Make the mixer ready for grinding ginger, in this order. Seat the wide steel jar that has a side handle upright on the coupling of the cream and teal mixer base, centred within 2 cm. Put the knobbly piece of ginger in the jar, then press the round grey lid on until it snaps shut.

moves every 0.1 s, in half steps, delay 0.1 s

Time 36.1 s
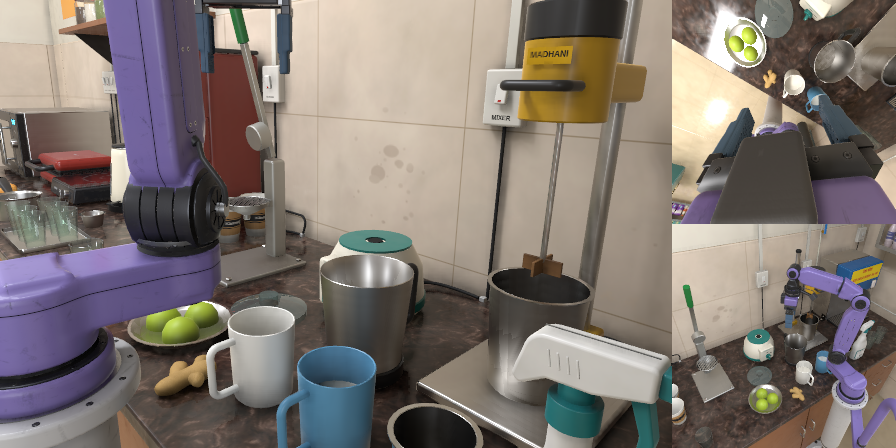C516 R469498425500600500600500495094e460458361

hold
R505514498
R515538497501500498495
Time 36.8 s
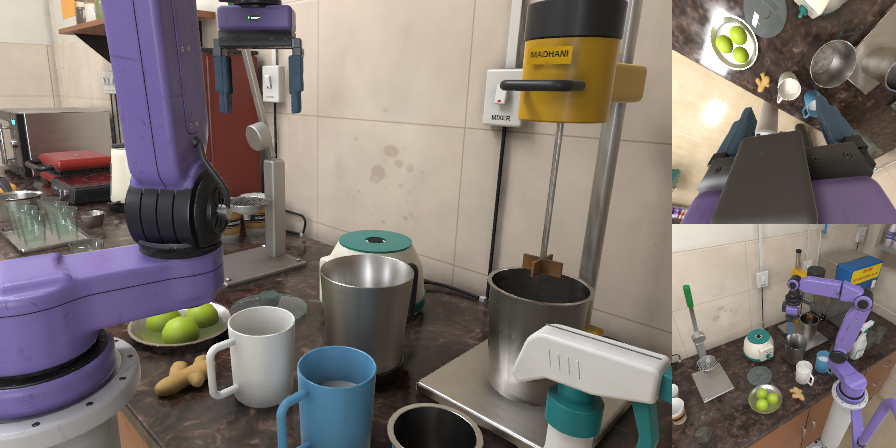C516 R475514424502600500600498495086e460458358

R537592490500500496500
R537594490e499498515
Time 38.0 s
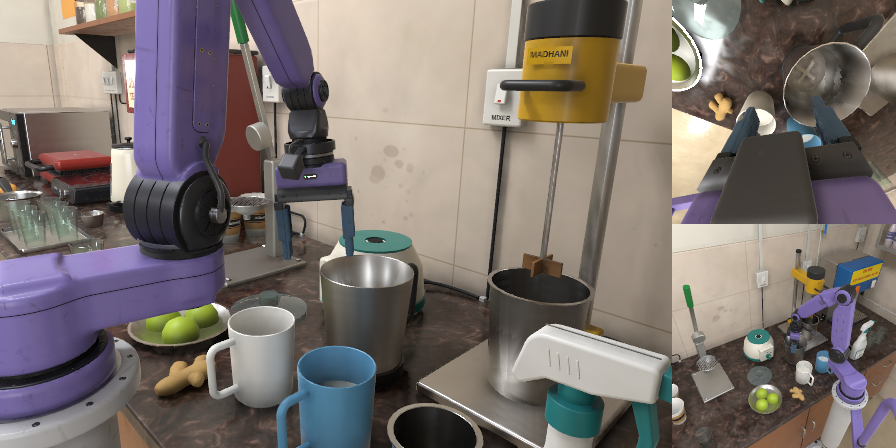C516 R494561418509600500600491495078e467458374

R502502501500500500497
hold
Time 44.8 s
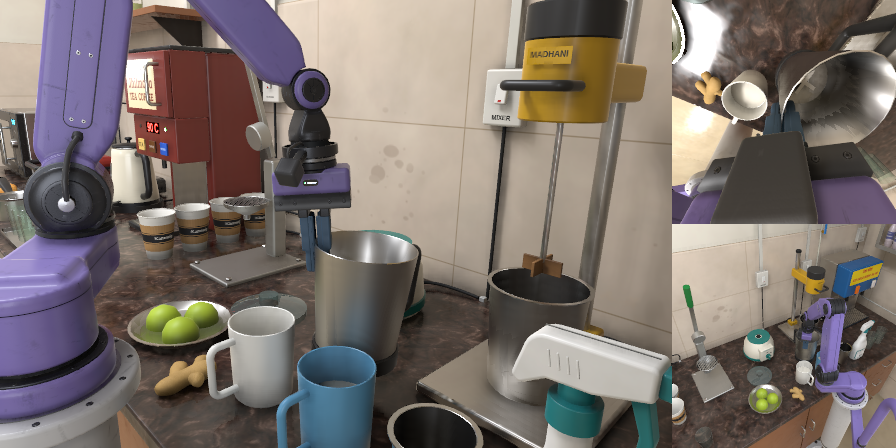C516 R495557404508600499600492495008e441459385

R506406539
R509426561
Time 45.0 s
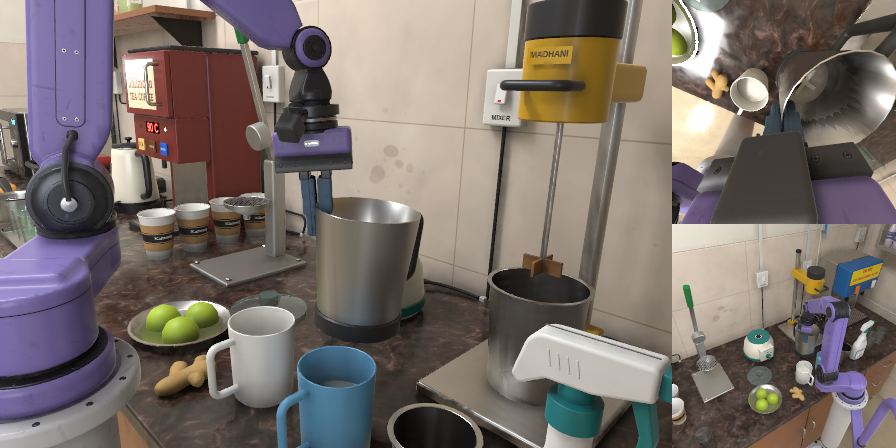C516 R495545406508600499600492495008e435458383

R510456584
R514480600502500496500
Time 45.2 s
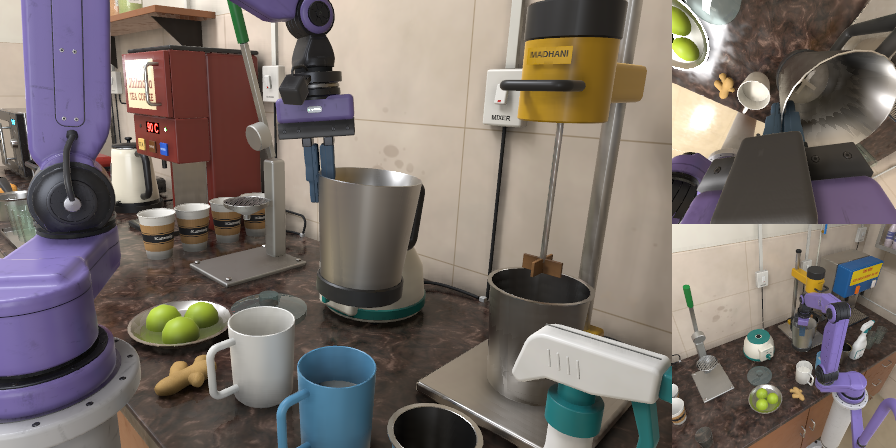C516 R496537412508600499600492495008e435458383

R513494604
R513502606e536522557
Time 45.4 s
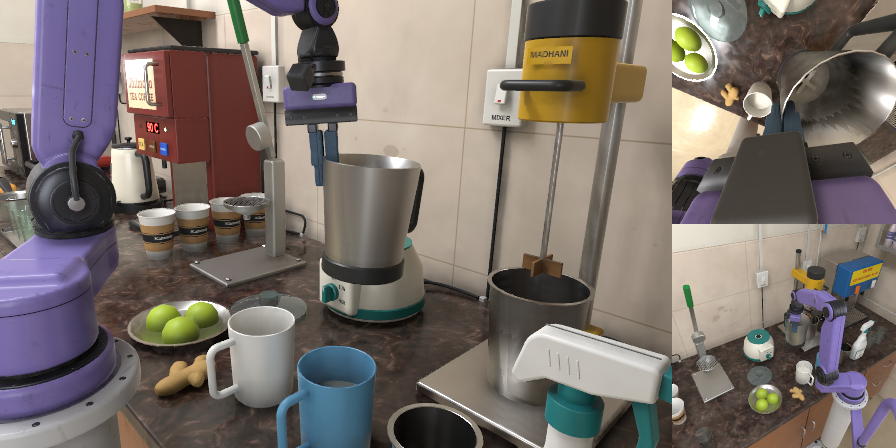C516 R497535423508600499600492495008e439459387

R514504607
R514504607
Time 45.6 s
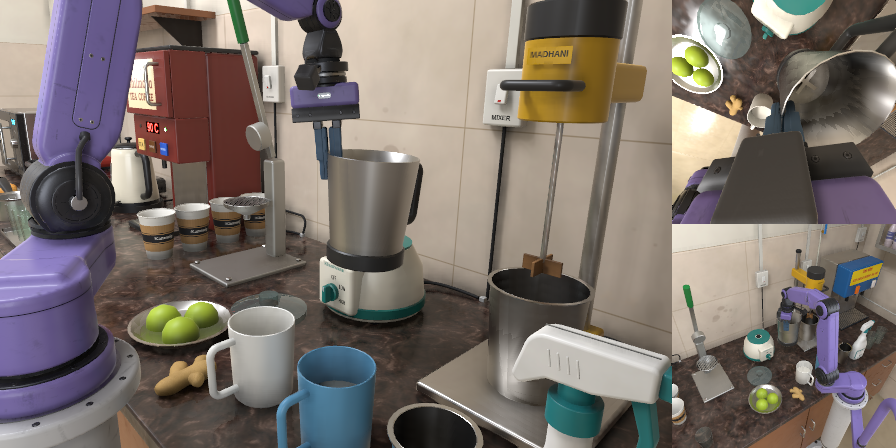C516 R499535435508600499600492495008e443461394

R515502605
R515502605502500496500
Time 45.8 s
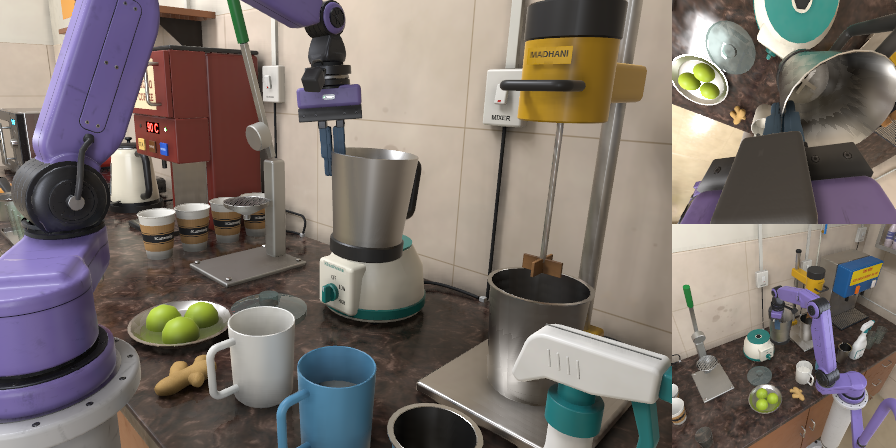C516 R500535446508600499600492495008e448464401

R514504598
R513504588
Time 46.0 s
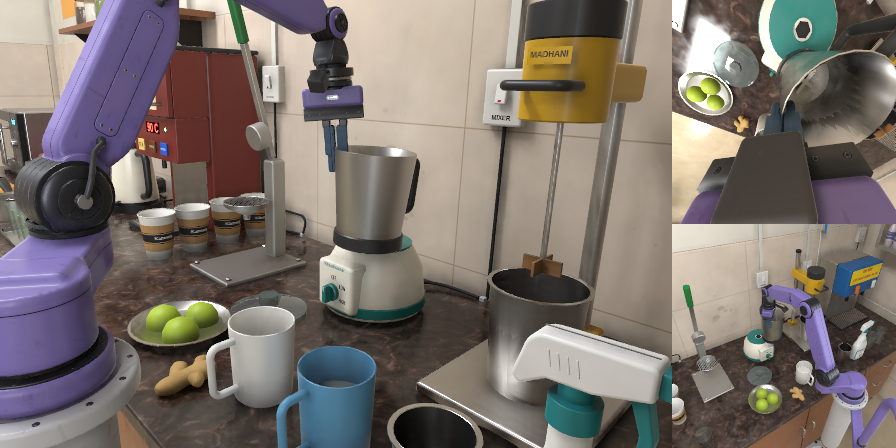C516 R501536458509600499600491495008e452468408

R511502569
R508500549
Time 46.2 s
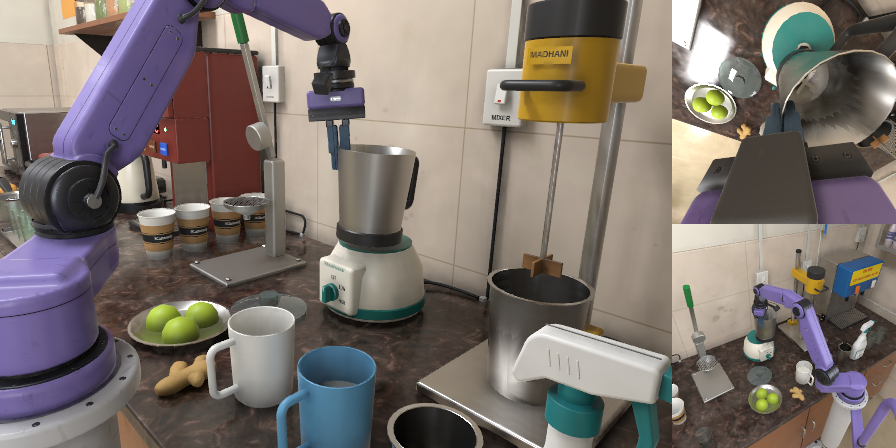C516 R503537468509600499600491495008e456473415

R506498532
R503498520
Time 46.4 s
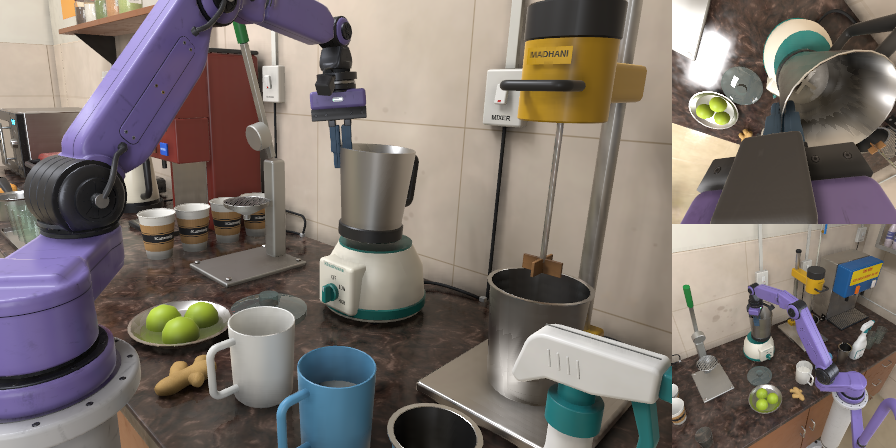C516 R503537473509600499600491495008e459476419

R502498510
R501496503500498496500
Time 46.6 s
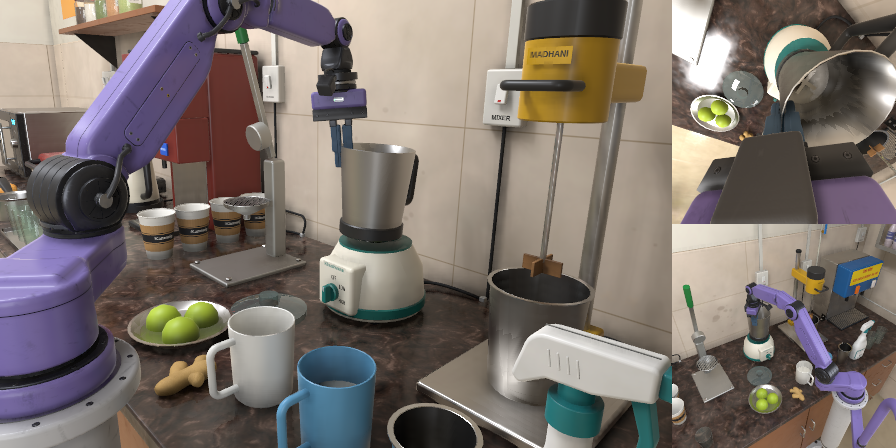C516 R504537476509600500599491495008e459477421

hold
R500498500
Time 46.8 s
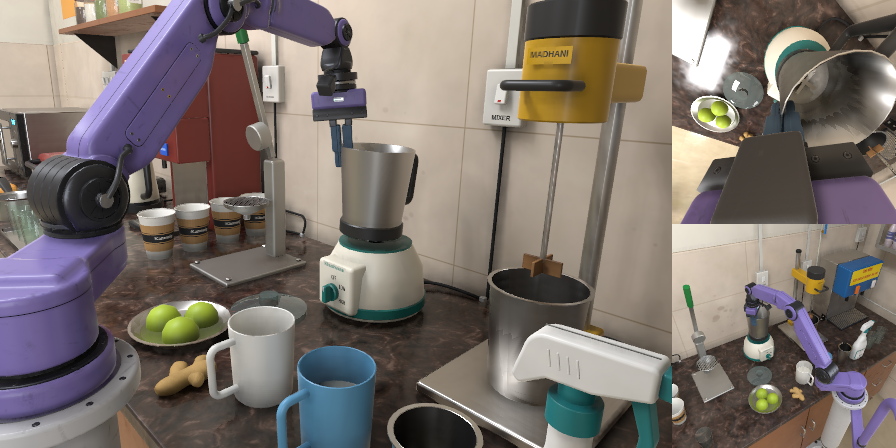C516 R504537476510600500599490496008e459478421

hold
hold
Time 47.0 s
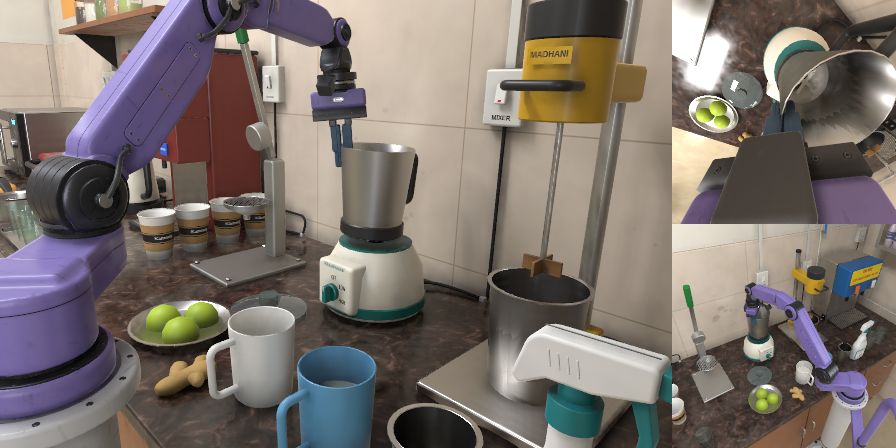C516 R504537476510599500599490496008e459477421

R499506502
R496514503
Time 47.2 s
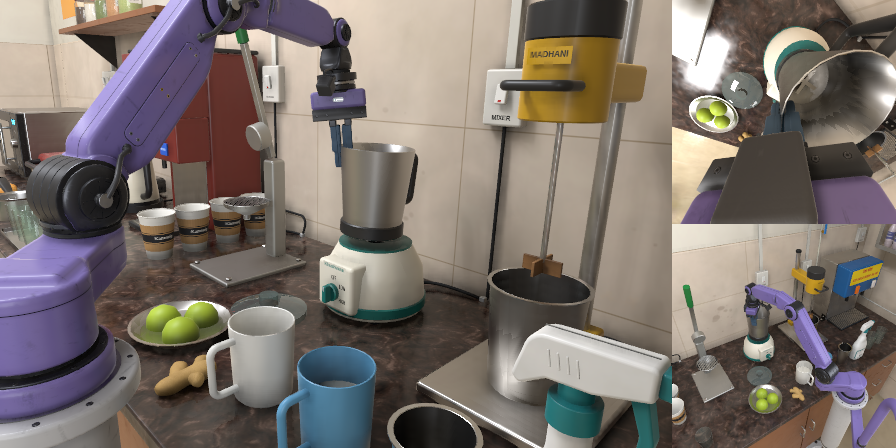C516 R504537476510599500599490496008e459478421

R496512503
R499508502500500500522
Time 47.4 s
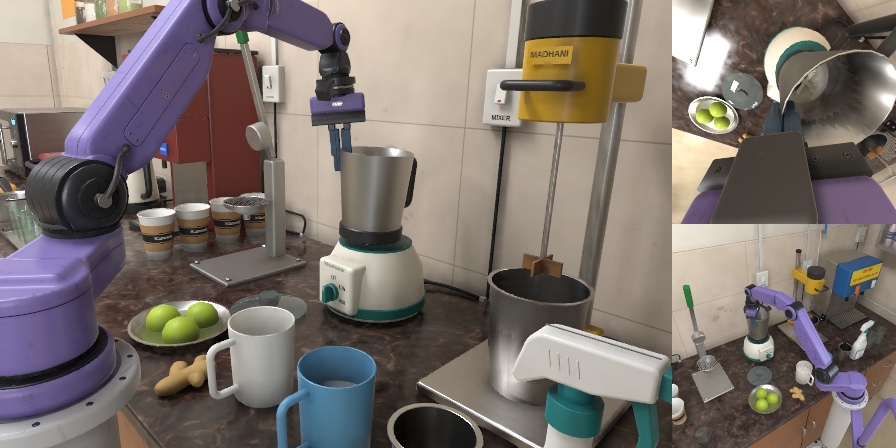C516 R503539477510599500599490496008e459478421

hold
hold
